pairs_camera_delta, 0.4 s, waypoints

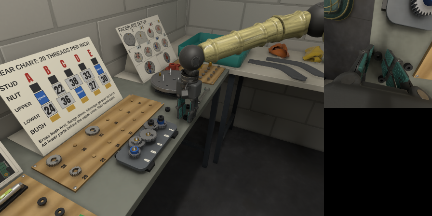R 97 24 886, -1 85 53, -83 -31 47, 33. Camera 509, 1 -85 -53

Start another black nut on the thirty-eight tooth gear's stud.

position x=+0 y=+0 z=+0 grip=-33
